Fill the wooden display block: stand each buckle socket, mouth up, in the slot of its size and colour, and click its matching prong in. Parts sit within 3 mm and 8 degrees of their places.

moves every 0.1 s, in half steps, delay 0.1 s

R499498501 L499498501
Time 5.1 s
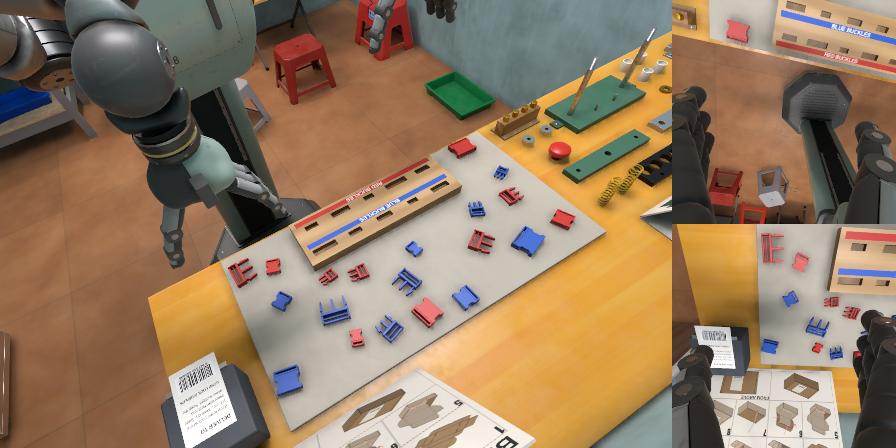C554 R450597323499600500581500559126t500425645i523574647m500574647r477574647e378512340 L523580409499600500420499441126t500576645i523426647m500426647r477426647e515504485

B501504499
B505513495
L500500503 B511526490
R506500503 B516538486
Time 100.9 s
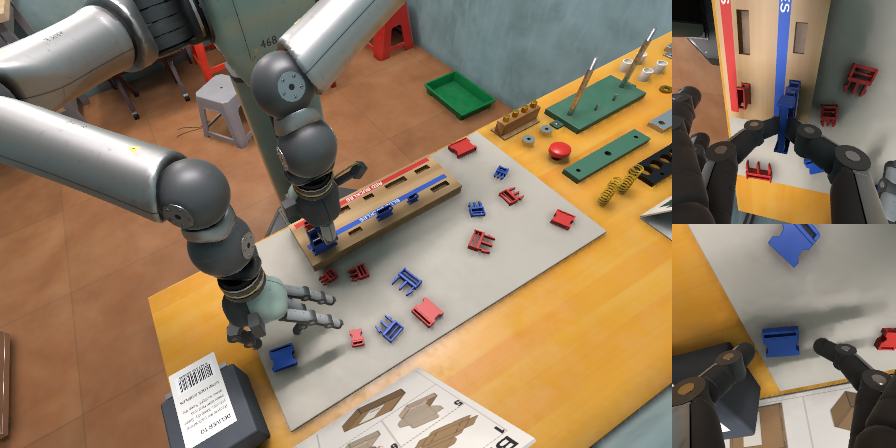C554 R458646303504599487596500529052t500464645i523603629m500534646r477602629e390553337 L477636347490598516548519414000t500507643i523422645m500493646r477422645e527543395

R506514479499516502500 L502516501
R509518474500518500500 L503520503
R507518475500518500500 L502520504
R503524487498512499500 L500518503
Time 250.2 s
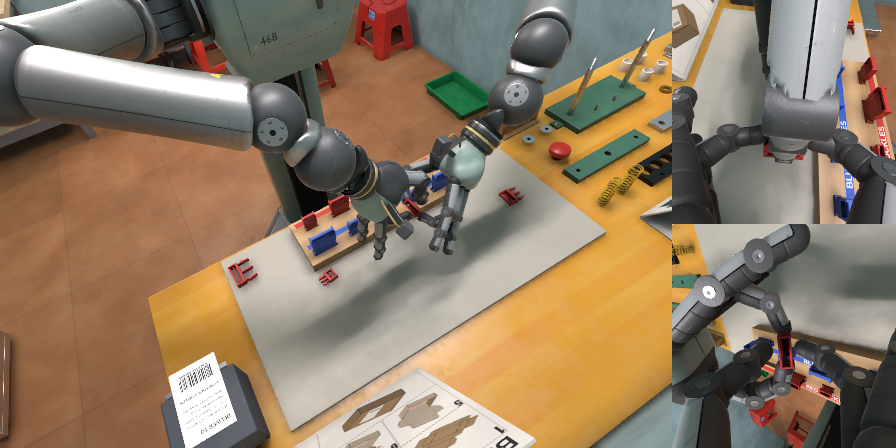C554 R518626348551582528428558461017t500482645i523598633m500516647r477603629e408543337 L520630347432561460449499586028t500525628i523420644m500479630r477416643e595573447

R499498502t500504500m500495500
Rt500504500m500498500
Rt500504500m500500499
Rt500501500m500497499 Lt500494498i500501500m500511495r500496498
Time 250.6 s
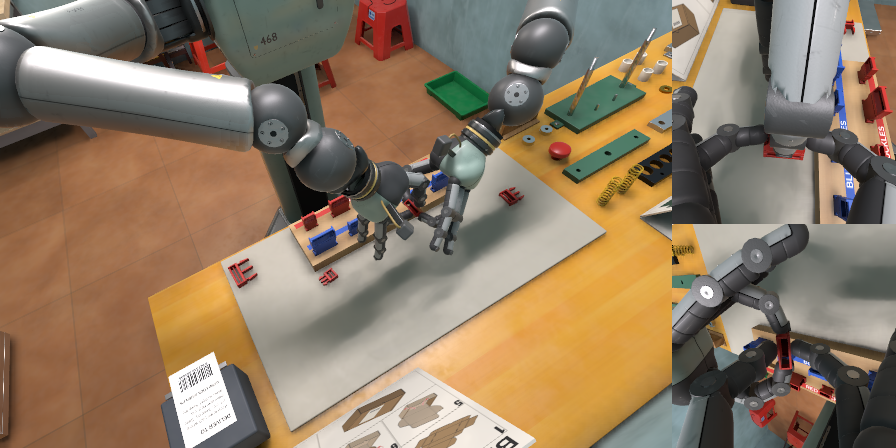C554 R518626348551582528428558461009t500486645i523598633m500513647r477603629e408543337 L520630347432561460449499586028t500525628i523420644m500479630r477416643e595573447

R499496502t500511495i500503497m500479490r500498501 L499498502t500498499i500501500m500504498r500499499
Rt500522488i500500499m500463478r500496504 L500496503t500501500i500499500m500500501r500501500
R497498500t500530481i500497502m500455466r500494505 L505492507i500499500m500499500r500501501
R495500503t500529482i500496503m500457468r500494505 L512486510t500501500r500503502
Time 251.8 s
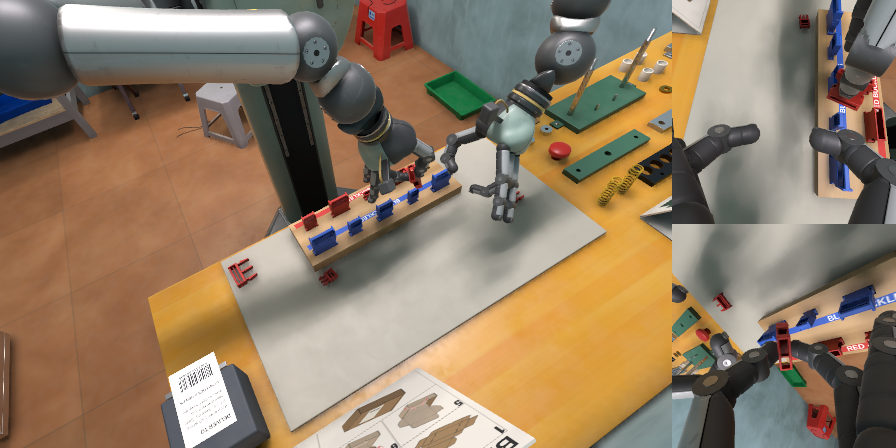C554 R521625369539591516408538511004t500489644i523585643m500511646r477589640e422537340 L544626360442574466451501587041t500531628i523403634m500472630r477403634e599563459

R528520592506588533500 L587546539529506446500t500500501r500497498e482458452
R529530585503586528500 L582552536529506446500i500499499r500497498e479462444
R520544570502578520500 L570558531526506449500r500496496
R514554555500568513500 L557560525525506453500r500496497e472480433
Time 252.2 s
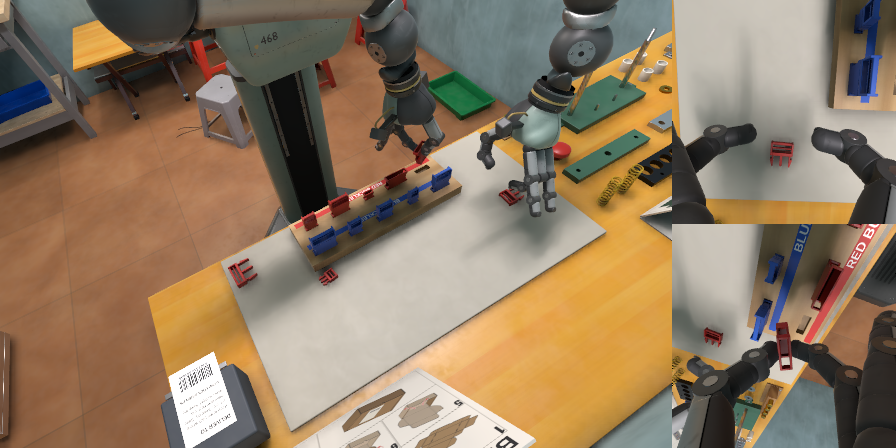C554 R527629387521598500428515568004t500489644i523584643m500511646r477587641e452534352 L564636369472595484454501589044t500532629i523399631m500470630r477401632e596554452

R506552531499540507500 L536558516519504464500e472482439
R501546514500514503500 L521552509513502474500e478496451
R498528506 L509532505506500487500e489504473
Le494504488
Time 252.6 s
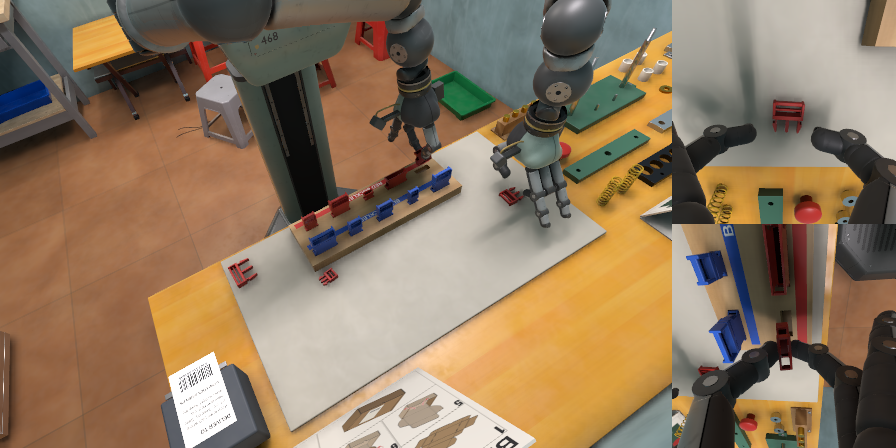C554 R529640395513599494453512587004t500489644i523584643m500511646r477587641e465541359 L574649373498600499457500590044t500532629i523399631m500470630r477398630e591551441

hold
hold
hold
hold
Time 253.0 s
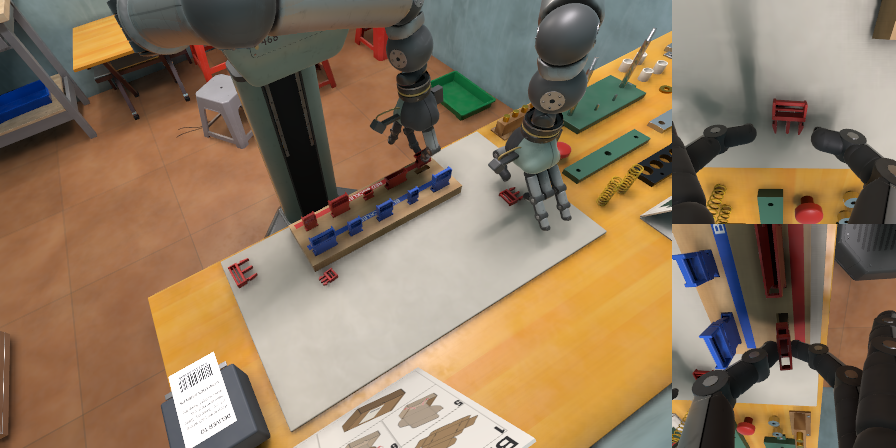C554 R529642396513599494453511587004t500489644i523584643m500511646r477587641e466542359 L575651373500600500457500590044t500532629i523399631m500470630r477398629e591552440

L496498499
R496498499 L494498501
hold
hold
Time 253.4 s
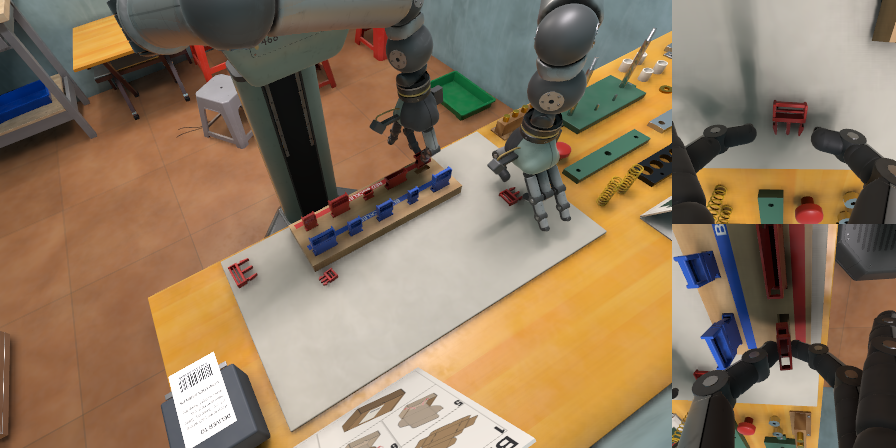C554 R529642395513599494453511587004t500489644i523584643m500511646r477587641e466542358 L574651373500600500457500590044t500532629i523399631m500470630r477398629e590552440

hold
R499508502497502500500 L496516502
R499516502493502502500 L493532502
R500516500 L495534503i500498498
R498510499 L496526502
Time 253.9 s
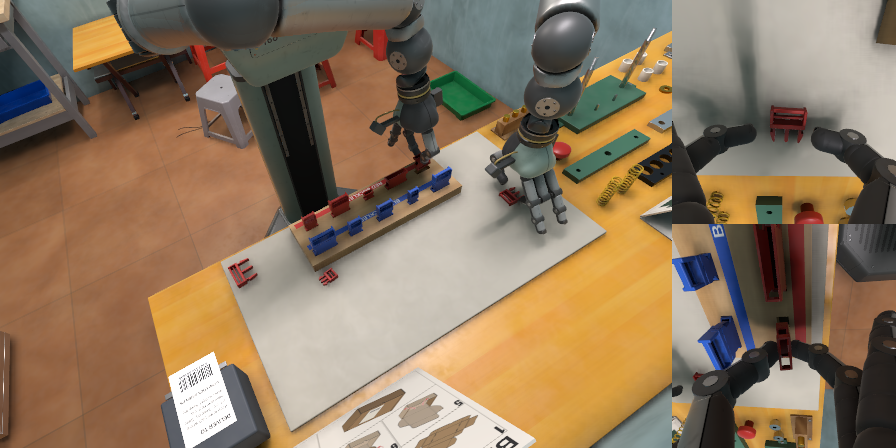C554 R529644395512599492453513587004t500489644i523584643m500511646r477587641e467543360 L574654373500600500457500590044t500532629i523399631m500470630r477397629e591554439

R493504502 L497520500
R487502503 L497514500i500497497
R490502502 Li500497497
R497506500
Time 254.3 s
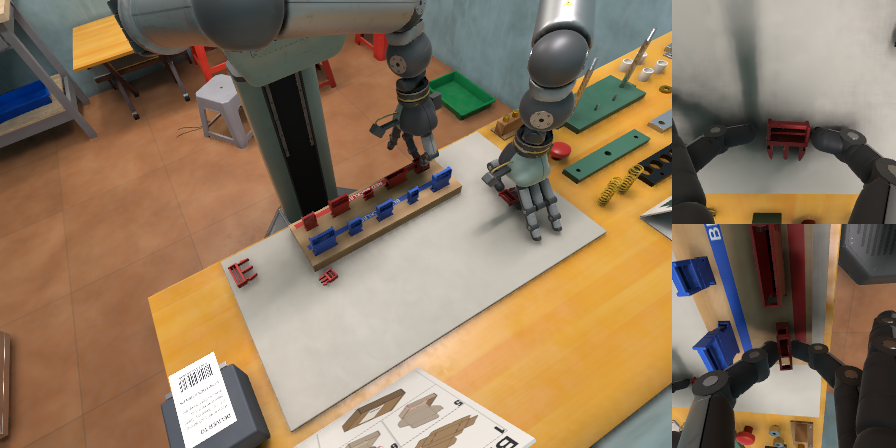C554 R528645395512599491453514587004t500489644i523584643m500511646r477587641e468543360 L574660373500600500457500590044t500532629i523399631m500470630r477397629e591557438

R501508498507500511500
R504506495512500517500
R503504497510500513500
hold
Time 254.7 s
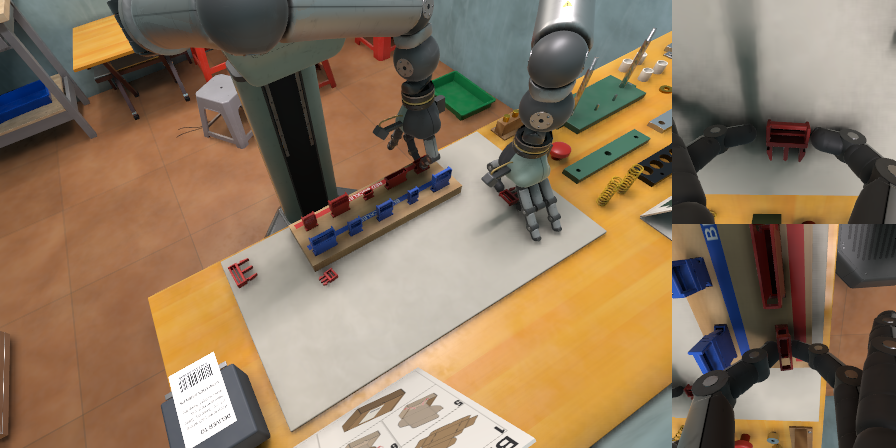C554 R529647395506600496453507588004t500489643i523584643m500511646r477587641e469545360 L574660373500600500457500590044t500532629i523399631m500470630r477397629e591557438

hold
hold
hold
R500502497507500511500 Lt500497500i500498498m500501500
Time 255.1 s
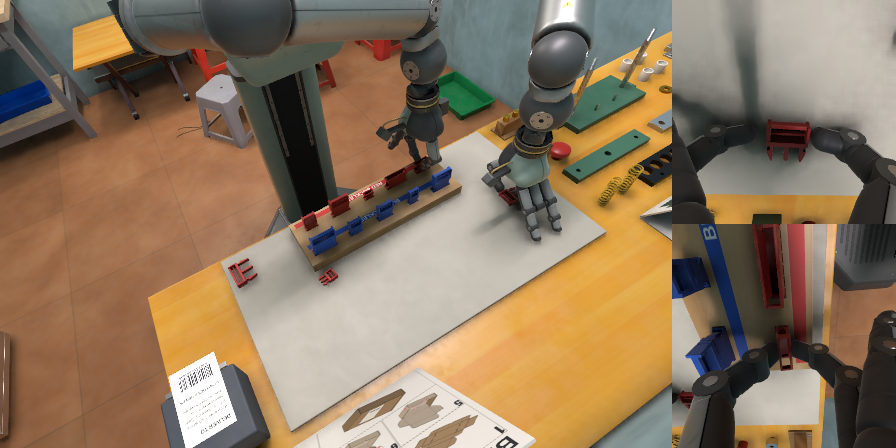C554 R529647395504600497453504588004t500489643i523584643m500511646r477587641e469546360 L574660373500600500457500590044t500532629i523399631m500470630r477397629e591557438

R502506494513500519500t500522488i500504498m500465478 L497498500501498498500t500494500m500505500
R501506496510500513500t500508497i500501499m500487495 Lt500494500
Rt500499500i500499500m500499500 Lm500505500
Ri500499501m500500499 Lt500497500m500505500
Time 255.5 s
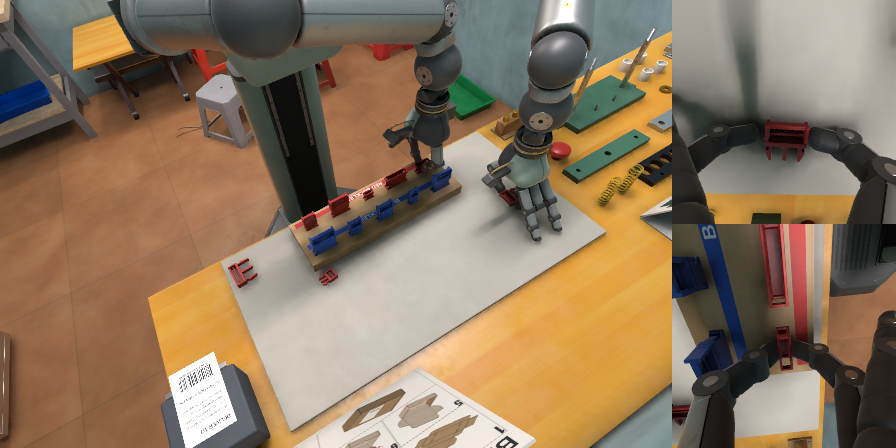C554 R530648394495600504453494588005t500489644i523586642m500511646r477587641e471548362 L574660373500600500456500590037t500528629i523400632m500473630r477397629e590557438

R494498501500500500500t500499500i500497502m500500499 Lt500497500
R497494500m500500499 L499498502t500500499m500501500
R499488502t500497500i500502499m500503500r500503498 L499496502t500499498i500498498m500504498r500502501
R499476502t500492500i500509494m500507500r500507495 L499488502t500496497i500501501m500510495r500506505
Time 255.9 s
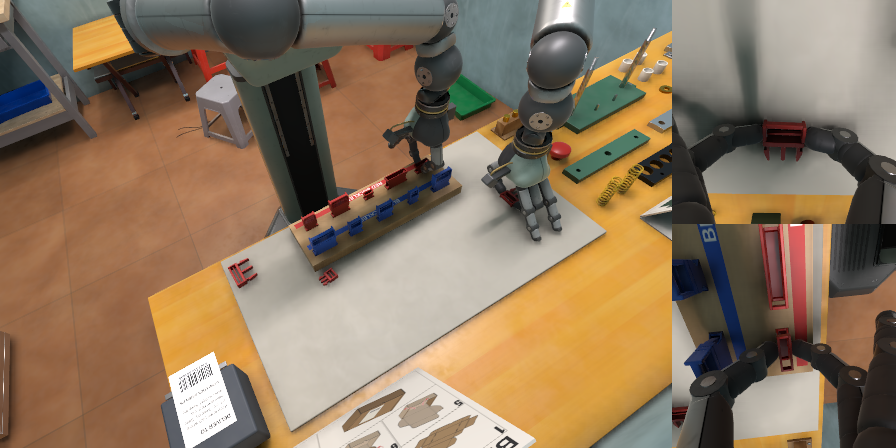C554 R530648394495600504453494588009t500487644i523583644m500514646r477587641e471547362 L574660373500600500456500590032t500526629i523400632m500476631r477397629e590557438

R497462500t500490501i500513491m500507500r500511492 L496478502t500493496i500505504m500514493r500506505
R494454492t500494501i500508494m500504500r500511492 L488462498t500493497i500507505m500512495r500506505
R488450483501496498500t500498501i500514489m500501500r500510492 L481446492499500502500t500491497i500507505m500513495r500506505
R479448465505474491500t500505499i500511491m500492498r500505495e453458475 L464436484496500505500i500507505r500507505e494470498
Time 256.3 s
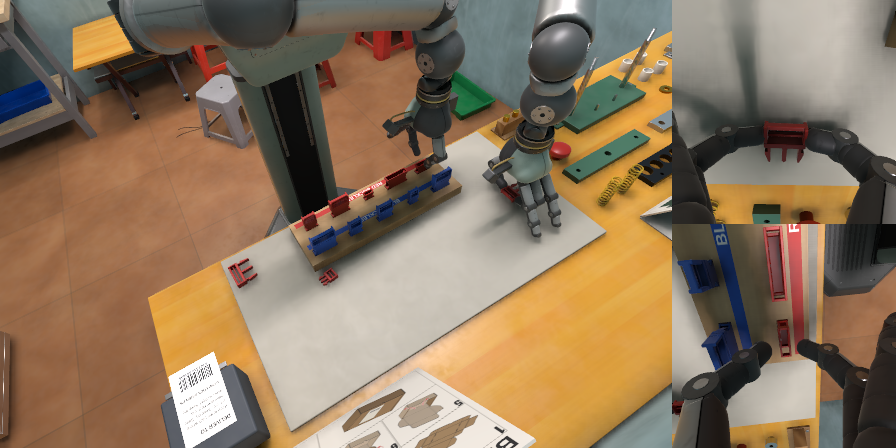C554 R529641393495600504453494588023t500479645i523591639m500520646r477596635e469543361 L573655373500600500456500590029t500525628i523405635m500479629r477403634e590555438

R472446449507450482500t500501500i500511491m500499500r500504496e424454457 L446432477493498512500i500507504r500507504e494472501
R466444431506436471500t500503499m500496499r500502498 L427432469488496524500i500507504r500507504e503484513
R462448423505428465500t500510497i500499500m500487495r500497502 L415440465482496535500t500492497i500505503m500513495r500507504e511502522
R461450414503422458500t500501500i500500499m500498500r500501500 L408446458477498544500i500506503r500507504e519516531
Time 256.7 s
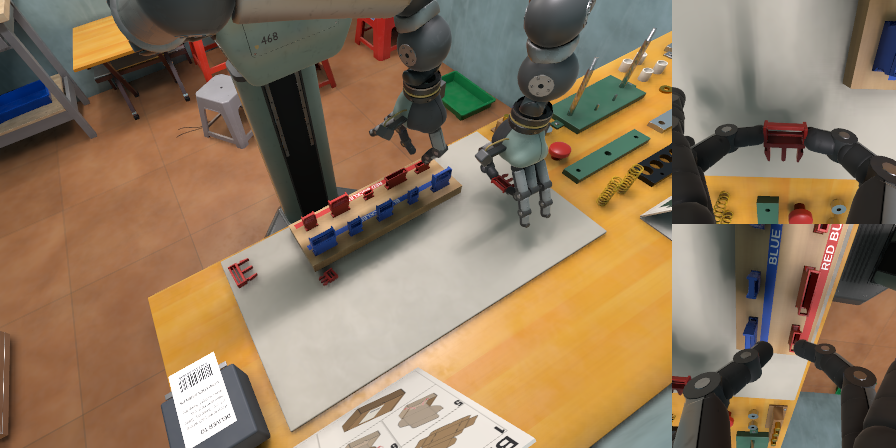C554 R525629383505600508427498569018t500481644i523602630m500517646r477602630e454534353 L562641368491599494455501589029t500525628i523413641m500478629r477412639e590549440

R461454412498420455500t500506498i500498501m500492497r500497503 L402452456474498548500t500493497m500512495r500507504
R460462410494424454500t500496502i500503498m500508503r500502498 L402462456472496550500m500511496r500507503
R461466409488424451500i500502499r500501499 L402470456473496553500t500494498i500504502
R467476414484428451500m500507503 L408478458474498551500
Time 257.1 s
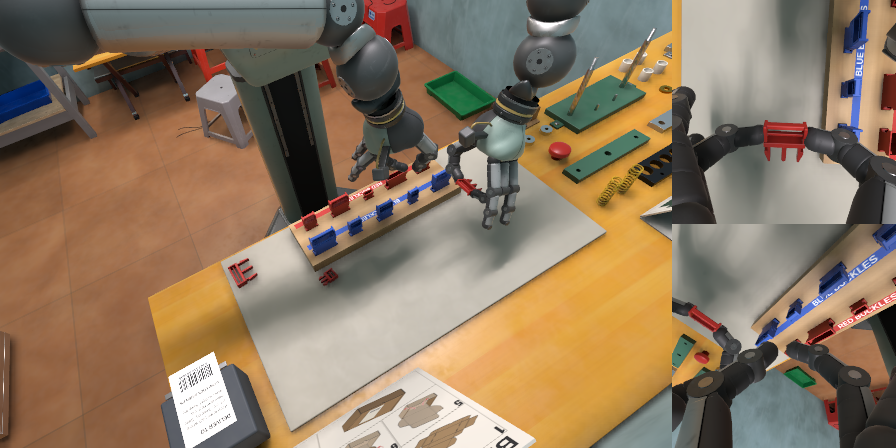C554 R517620364529594518405526518006t500486643i523601630m500510644r477601631e423533342 L542631358460588476452502588029t500525628i523419644m500478630r477419644e594555446

R475488423481436456500 L416488460475498547500i500503501r500501501e508560509
R488506441482450465500 L430502466480498540500m500510496e503560500
R500518462483462473500 L443510475483498533500e498562499
R504516483490480487500 L469510488489498520500t500495498e500540497
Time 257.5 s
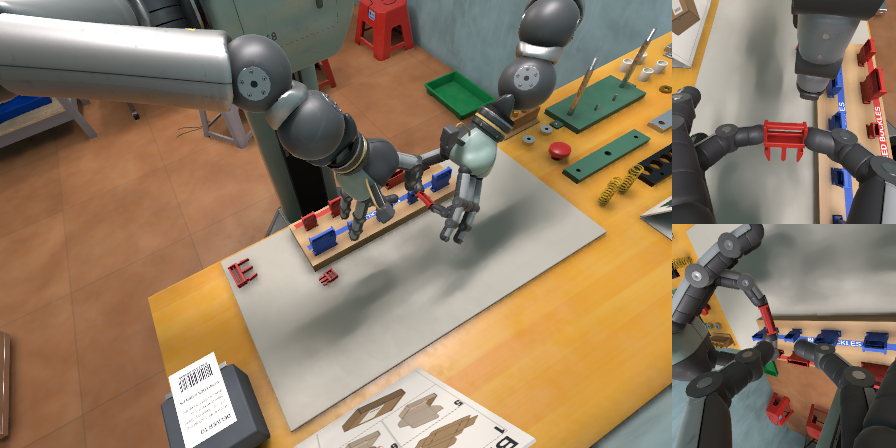C554 R513617348548584527422554470017t500482645i523603629m500517647r477602629e404538339 L523628349434565462451501587029t500525629i523422645m500478630r477422645e596568448

Lm500509496
R499498504498500499500 L497500503
L497500503499500502500
hold
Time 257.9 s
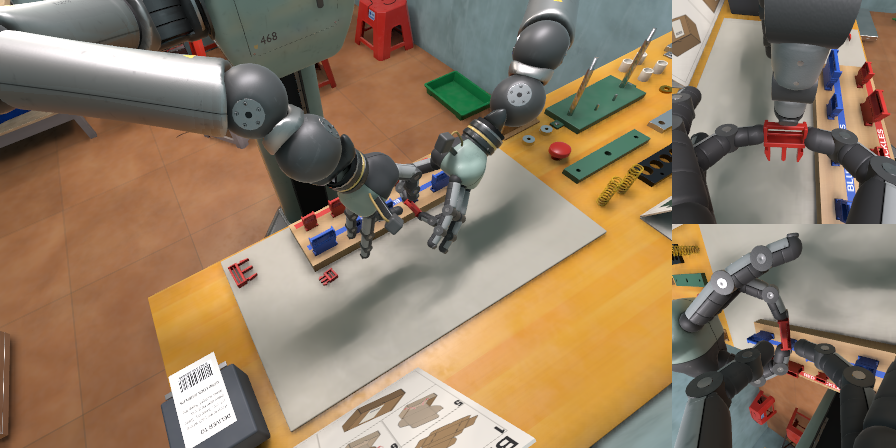C554 R513619346550582527428557461017t500482645i523603629m500517647r477602629e403540338 L519629347429558459450500587029t500525629i523422645m500478630r477422645e596572448

hold
hold
R500500503
L499500504
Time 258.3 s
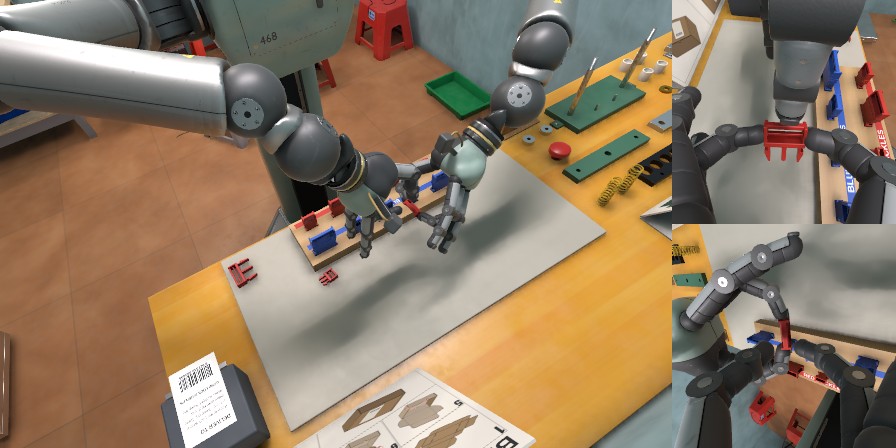C554 R513619346551582527428557461017t500482645i523603629m500517647r477602629e403540338 L519629347429557459450500587029t500525629i523422645m500478630r477422645e596573448

R500498503
hold
hold
hold
R507510503499498507500
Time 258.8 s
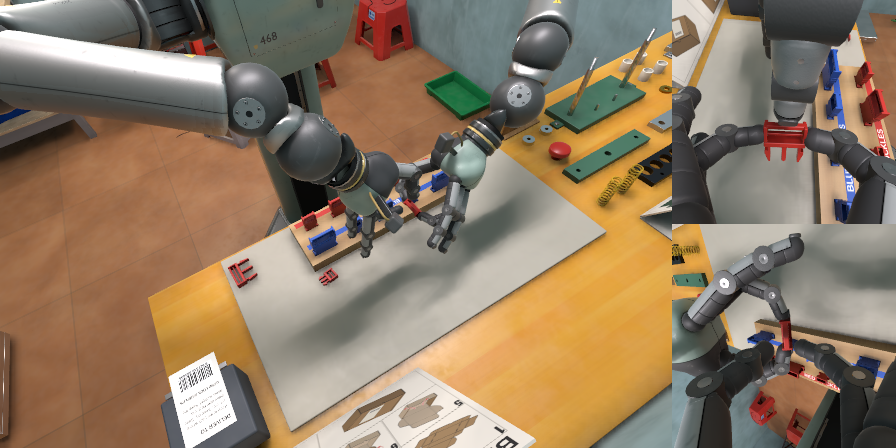C554 R514619346551582527428557461017t500482645i523603629m500517647r477602629e403540338 L519629347429557459450500587029t500525629i523422645m500478630r477422645e596573449

R518522507499496514500
R518524510498496512500
R511518509
R503510505
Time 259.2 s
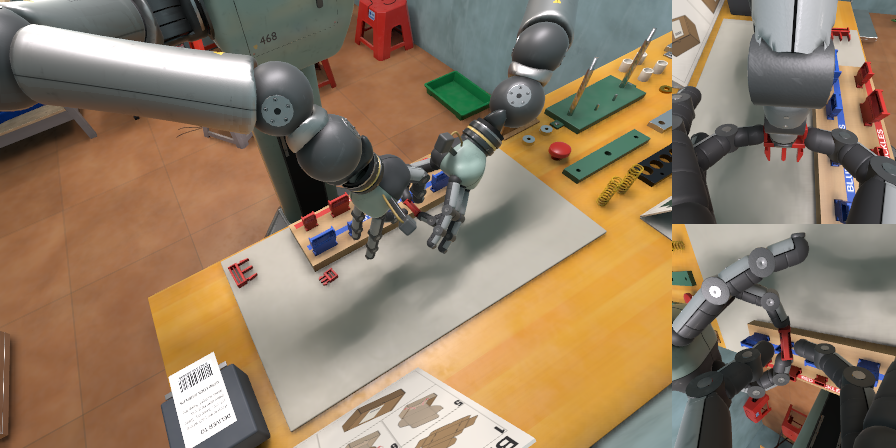C554 R516623347544585528425552459017t500482645i523603629m500517647r477602629e411539338 L520629347429557459450500587029t500525629i523422645m500478630r477422645e596573448

R502506504t500502500m500498500
R500504503t500505500m500495500
R500502503m500495500
R500500503t500505500m500495500
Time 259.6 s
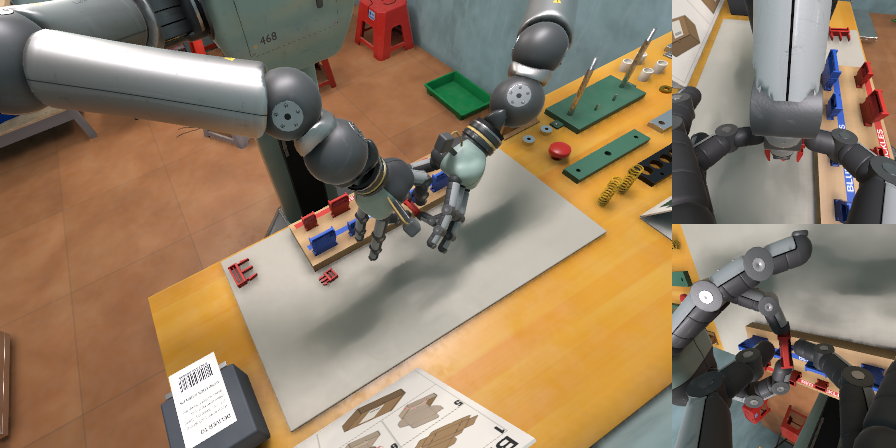C554 R517625347544585528425552459014t500483645i523603629m500515647r477602629e412540338 L519629347429557459450500587029t500525629i523422645m500478630r477422645e596573449

Rt500505500m500495500
Rt500505500m500495500
Rt500505500m500494500
Rt500505500m500500499
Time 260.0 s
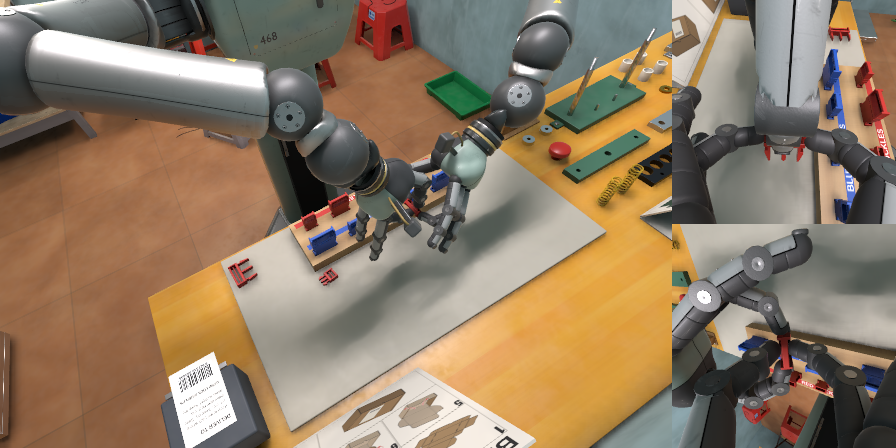C554 R518625348544585528425552459004t500489645i523603629m500510647r477602629e412540338 L519629347429557459450500587029t500525628i523422645m500478630r477422645e596573449

Rt500511495i500499501m500482491r500498502 Lt500496499m500507497
Rt500522487i500496504m500466477r500494505 L499496502t500499499m500503499
R497496500t500529479i500493506m500455464 Lt500501500m500500501
R496496499t500528480i500492506m500457466r500494505 L506494505m500499500
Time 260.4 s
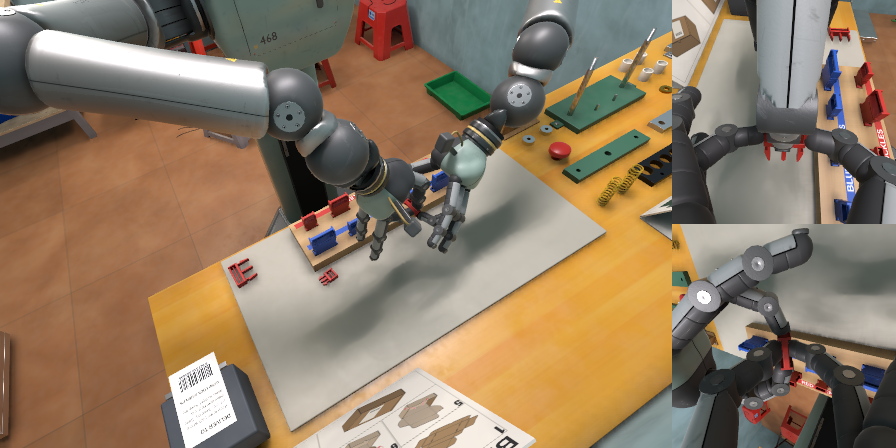C554 R518625348544585528425552459000t500492645i523602630m500508646r477601631e412540338 L519629347429557459450500587030t500525629i523422645m500478630r477422645e596573449

R494498501i500493505m500457466r500494505 L514488509t500501500
R490500512t500526483i500494505r500493505 L525478517t500501500m500499499
R490498528502504504500i500493504m500457467r500493505 L538470523498500499500t500503500i500495498m500497500r500495498
R497494544510524516500i500493504r500494504 L550464530495504496500t500506500i500486492m500493500r500486492
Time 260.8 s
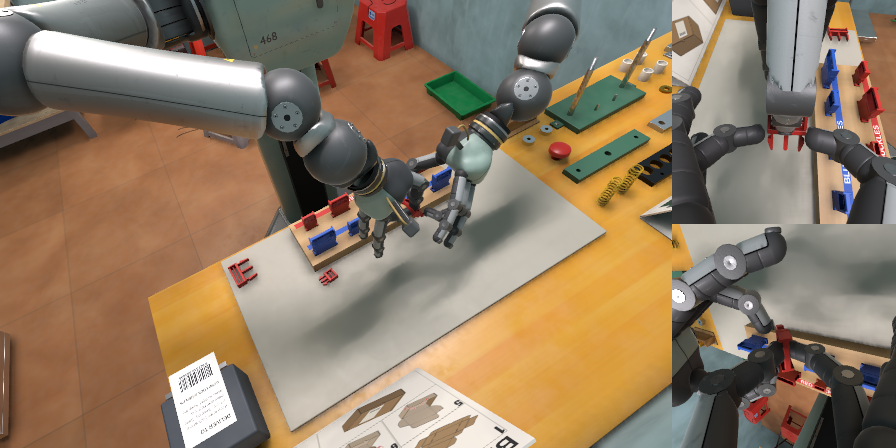C554 R517625348544585528425552459000t500494643i523593637m500508646r477593637e411540338 L523626349429557459450500587032t500527629i523422645m500477630r477422645e597571451

R510494557519544528500i500493504r500494504e543486507 L561460536489512491500t500497500i500476484m500502500r500476484
R517496568521556538500i500493504 L572458541473528476500t500493500m500505500
R522496572519562544500i500493504 L578458543458542463500m500505500e503452541
R523496576516568547500 L584456545450554454500m500505500e501448537
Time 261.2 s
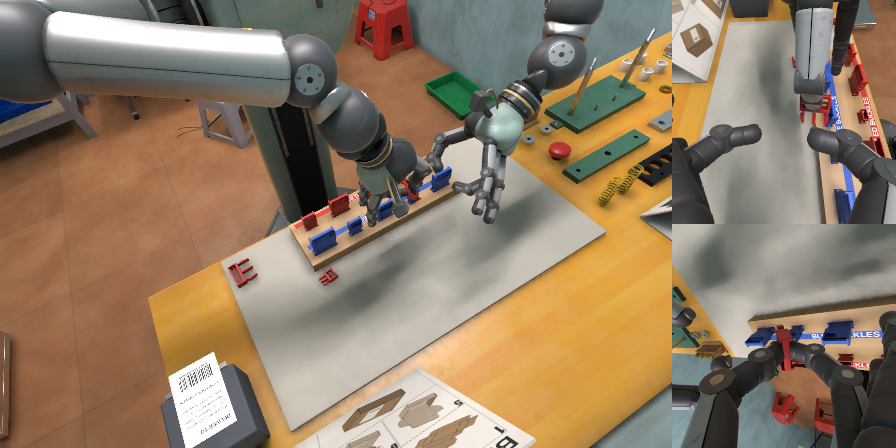C554 R518625359535590526409539487000t500494643i523585642m500508646r477586642e419538339 L536619356430559460460514590034t500527629i523403633m500476630r477402633e599566462

R525498577512572549500 L587456548448562450500e499446533
R525502577508572548500 L589458549449566448500e494446523
R525506577505572545500 L590460548449570448500t500503500i500499500m500501500e494448521
R525512574500572541500 L589462546452574448500t500500499i500500501m500504498r500501501e491448511
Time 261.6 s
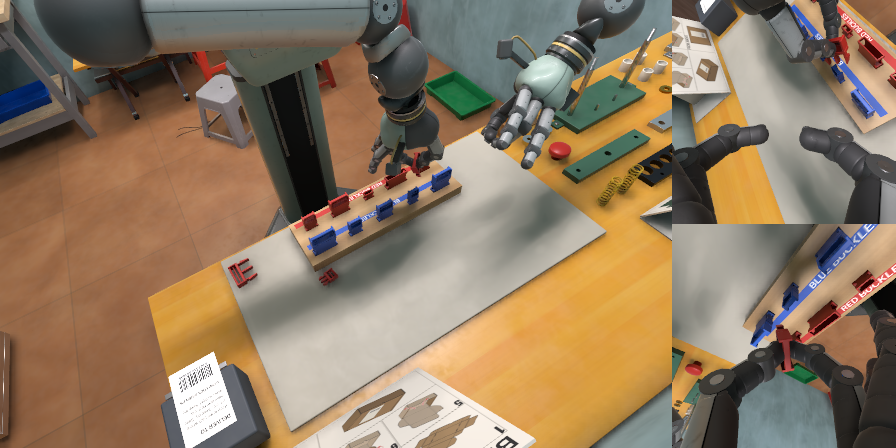C554 R523625375514597521408505539000t500494643i523580645m500508646r477585642e441535346 L555610367436568464511555583024t500522629i523398629m500480630r477398629e599555471

R521518569497568539500 L584466545454574449500t500501500i500500501m500501500r500499500e488448506
R519524559495560532500 L577472542457574455500t500499500m500502500e487450500
R515530548494548523500e566516546 L569478538463570460500t500495498i500503502m500506498r500503502
R509536530496528512500e539506532 L553492527472556467500t500499500i500500499m500501500r500501500
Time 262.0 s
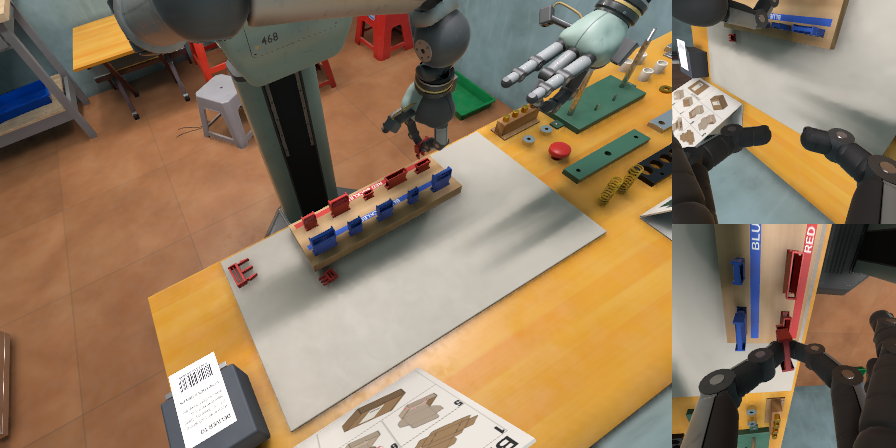C554 R528629390495599516441484579000t500494643i523580645m500508646r477585643e462538357 L574603377445577469568563537023t500523629i523398630m500482630r477397629e597545475

R503534515e520506516 L538502520479542475500t500499501i500497498m500498501r500498498
R498520506 L520506511489522488500t500500501i500496496r500498498
L505502504498508496500
Lr500497497
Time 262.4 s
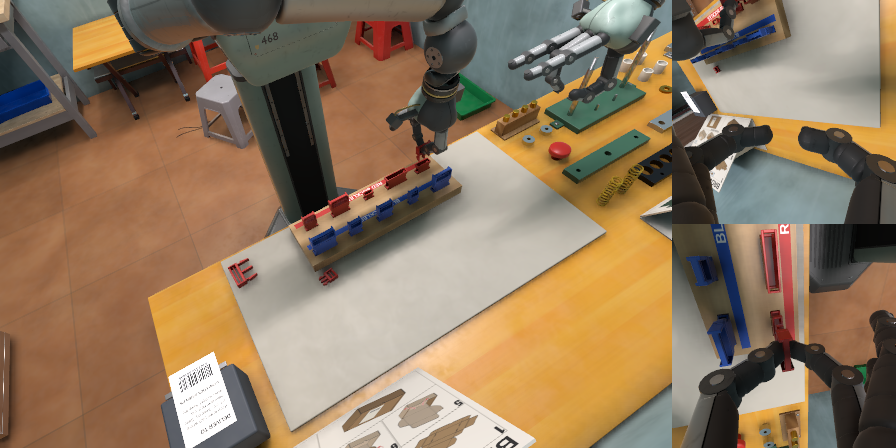C554 R530635394492599515452483586000t500494643i523580645m500508646r477585643e468540361 L583603381449581472584554504021t500521629i523399631m500482630r477401632e596541475

R497498500 Lr500497498
Lr500495495
Lr500496496
L494496501r500497497
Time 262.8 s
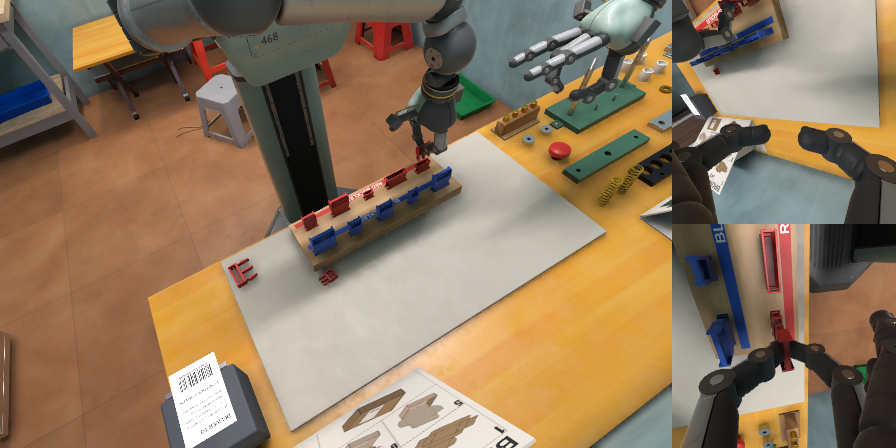C554 R530636394492599515452483586000t500494643i523580645m500508646r477585643e468540361 L583603382449582473585553503022t500521629i523398629m500481631r477400632e596540475

hold
R494498501
hold
hold
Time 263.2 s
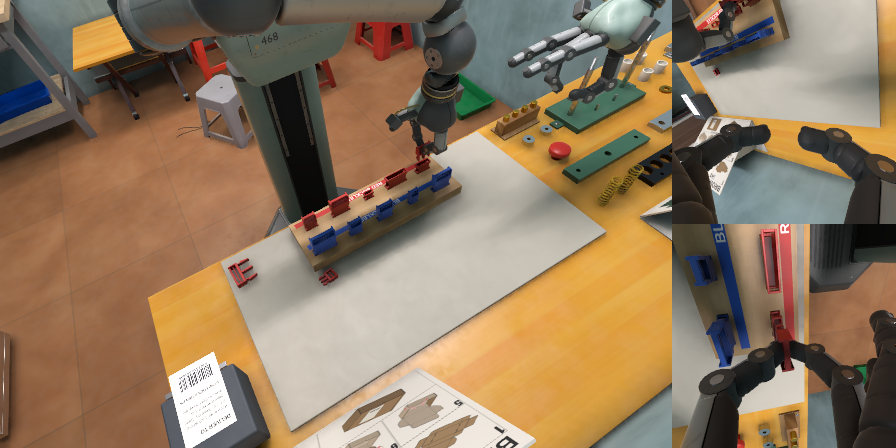C554 R530636394492599515451483586000t500494643i523580645m500508646r477585643e467540361 L583603381449582473585553503022t500521629i523398629m500481631r477398629e596540475

hold
Lt500502502m500498502
Lt500511511m500486511
Lt500531518m500466517
Lt500545515m500457514
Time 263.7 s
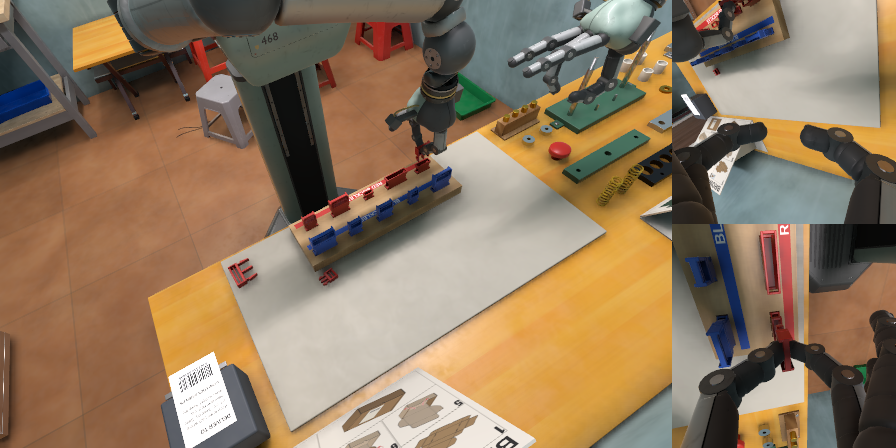C554 R530636394492599515451483586000t500494643i523580645m500508646r477585643e467540361 L583603381449582473585553503034t500526634i523398629m500474637r477398629e596540475

Lt500545507m500462506
Lt500527501
Lt500513498m500486498
Lt500506498
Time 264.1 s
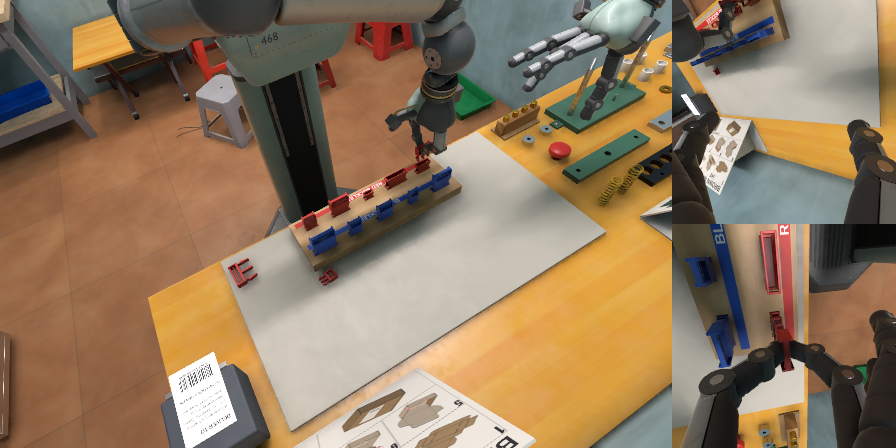C554 R530636394492599515451483586000t500494643i523580645m500508646r477585643e467540361 L583603381449582473585553503121t500571647i523398629m500432648r477398629e596540475

Lt500505498
R499500502 Lt500500499m500504500
R500504500502500501500 Lt500495499m500509500
R500508500 Lt500491500m500512500
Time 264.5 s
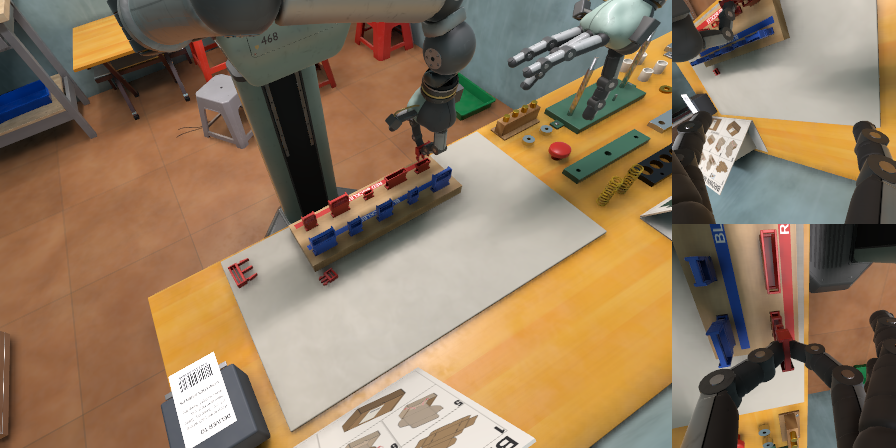C554 R530636394492599515451483586000t500494643i523580645m500508646r477585643e467540361 L583603381449582473585553503126t500573645i523398629m500429647r477398629e596540475

R499512502 Lt500489500m500511500
R499514502 Lt500490500m500510500
R496514502 Lt500492500m500511500
R496510502 Lt500494500m500511500
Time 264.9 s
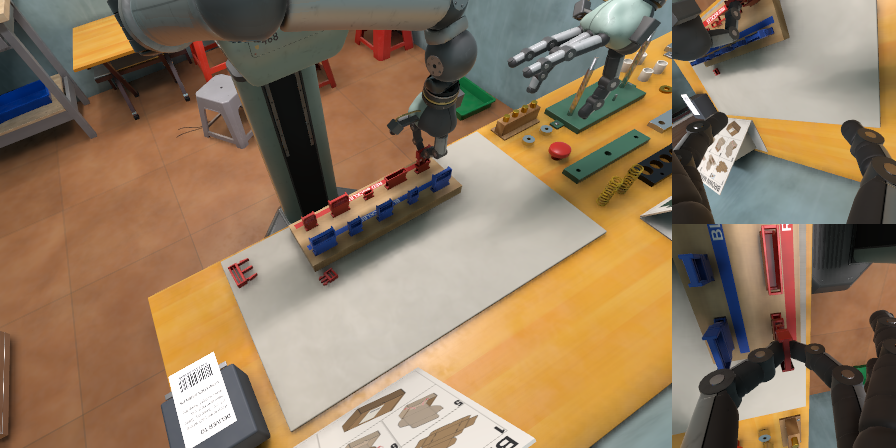C554 R530639394491598516452482586000t500494643i523580645m500508646r477585643e469542361 L583603381449582473585553503101t500561646i523398629m500443647r477398629e596540475

Lt500494500m500511500
Lt500493500m500511500
Lt500492499m500511500
Lt500491499m500512500
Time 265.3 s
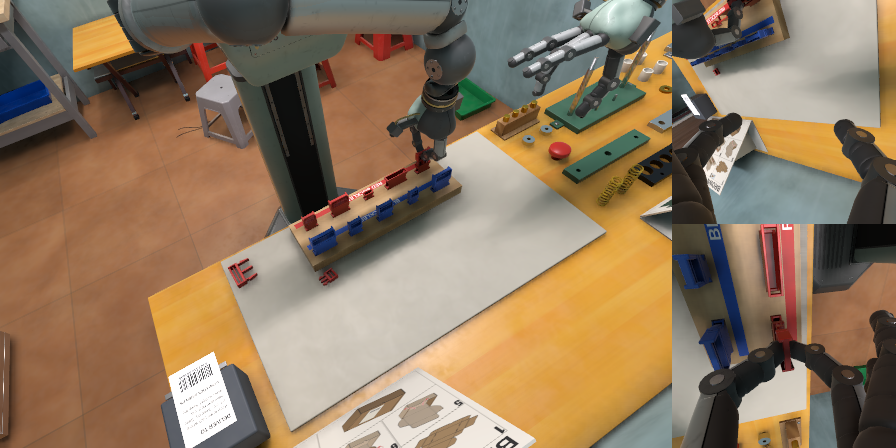C554 R530640394491598516452482586000t500494643i523580645m500508646r477585643e469543361 L583603381449582473585553503081t500555646i523398629m500456647r477398629e596540475

Lt500491500m500512500
Lt500491500m500512500
Lt500491500m500512500
Lt500491500m500512500
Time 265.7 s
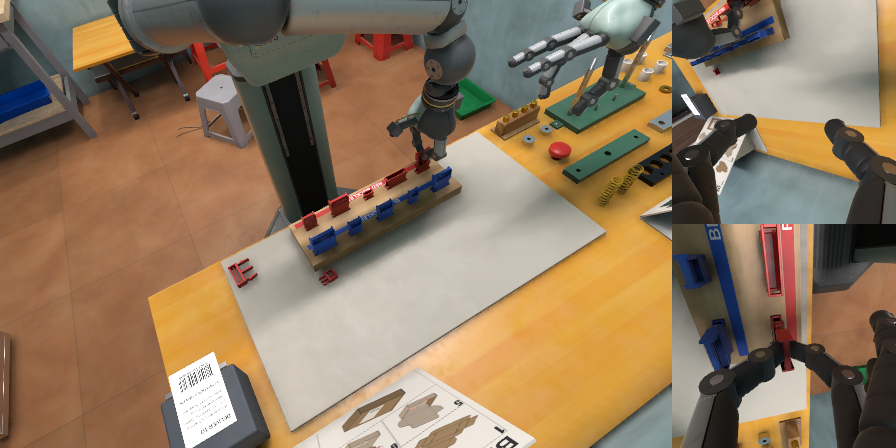C554 R530640394491598516452482586000t500494643i523580645m500508646r477585643e469543361 L583603381449582473585553503059t500546645i523398629m500469647r477398629e596540475

R497508500 Lt500491500m500506500
R497520500t500525484i500499500m500457466 Lt500490500m500506500
R497522500 Lt500489500
R497518500 Lt500488500
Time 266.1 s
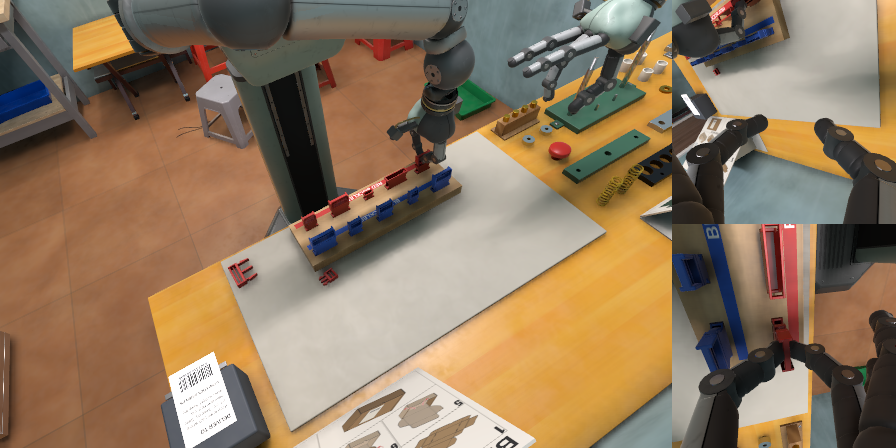C554 R530643394491598516452482586000t500494643i523579645m500508646r477585643e469544361 L583603381449582473585553503040t500536645i523398629m500478647r477398629e596540475

R497516500 Lt500487500
R497520500 Lt500498499i500500501m500504499
Rt500526482i500499500m500457467 Lt500495498i500502502m500510496r500503503
Lt500497500i500500501m500500499r500499500
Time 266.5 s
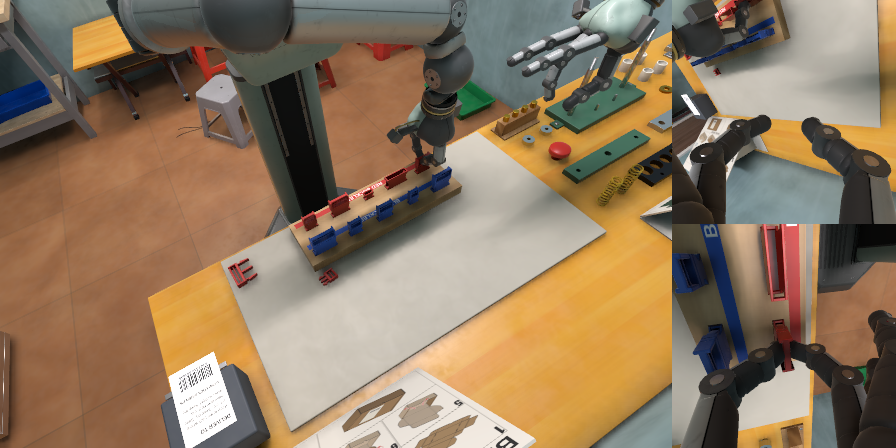C554 R530644394492598516452482586000t500494643i523579645m500508645r477585643e470545361 L583602382450582473585553503026t500526645i523397629m500482647r477398629e596540475

R497510500 Lt500498500m500501500
R497502500 Lt500493498i500503503m500506498r500502502
R496496502 Lt500488496i500506505m500516494r500505504
R496490502 Lt500499500i500499499m500496501r500499499
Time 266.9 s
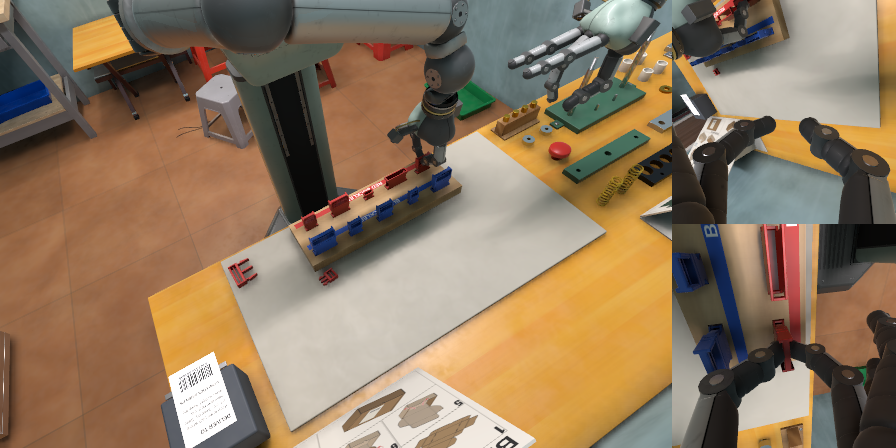C554 R530643394491598516452482586000t500494643i523577645m500508645r477585643e470545361 L583603381449582473585553503017t500522644i523400631m500487644r477399631e596540475

Lt500501501i500497497
Lt500504502
R497498500 Lm500494502
Lt500501501
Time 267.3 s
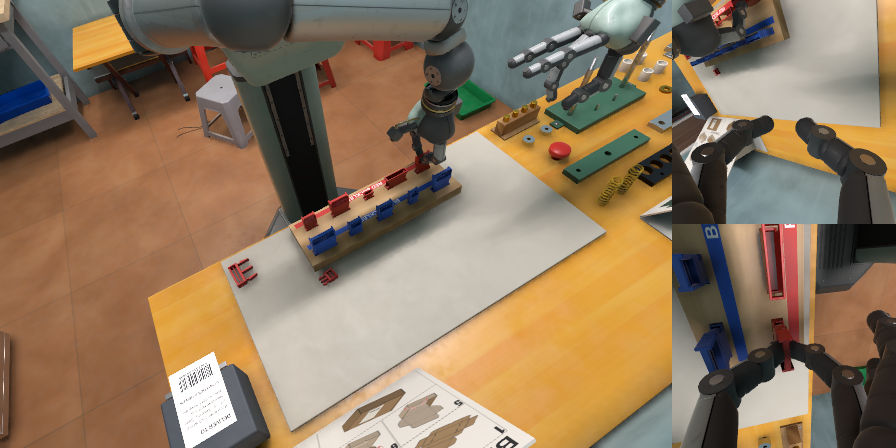C554 R530642394491598516452482586000t500494643i523577645m500508646r477585643e469544361 L583602382449582473585553503020t500520644i523398630m500482646r477398630e596540475

R497498500
L499498502498500499500
R497500500 L505494507497502497500
R497504500t500522487m500464476 L516488513494508498500
R497506500t500509496m500484493 L523482516489520494500
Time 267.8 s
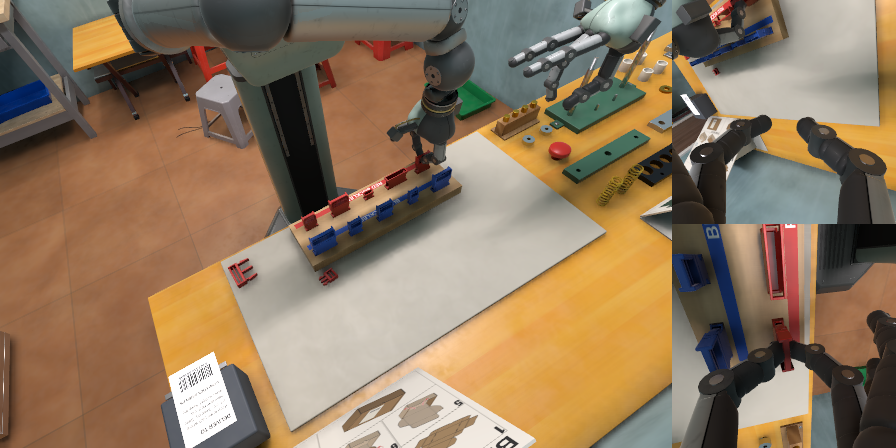C554 R530642394491598516452482586000t500494643i523577645m500508645r477585643e469544361 L584602382450582472585553502022t500521645i523398629m500481647r477398630e596540476

R497504500t500499500m500499500 L524482515482532490500
Rm500501500 L503484503477538487500
Rt500499500 L478490492476542485500
R496496502t500499500 L458496482474544484500
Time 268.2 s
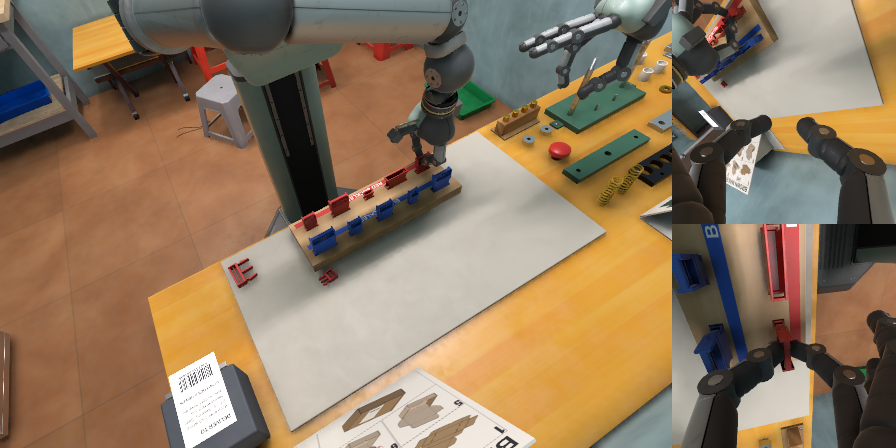C554 R530643394491598516452482586000t500493643i523577645m500510647r477585643e469545361 L588599384449582472586546478022t500521645i523398629m500481647r477398630e595538476

R496488502t500497500i500502499m500501499r500501499 L451502475471546484500
R497476500t500492500i500508496m500505499r500506496 L445508473471548484500
R496464499t500489501i500516491m500508500r500510493 L445510473471548484500
R482460490t500489501m500507500r500511492 L443512472469548485500
